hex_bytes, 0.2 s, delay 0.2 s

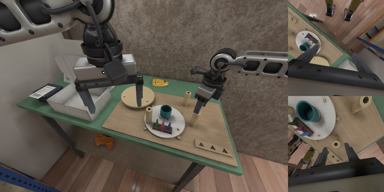R 243 341 333, -1 100 0, 73 1 68, 54. L -73 202 207, 0 100 0, -98 0 -21, 110. Base. Camera 484, 0 64 77, 100 0 0

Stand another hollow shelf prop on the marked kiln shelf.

7FF80180580080080081D800800800800800800000800800800
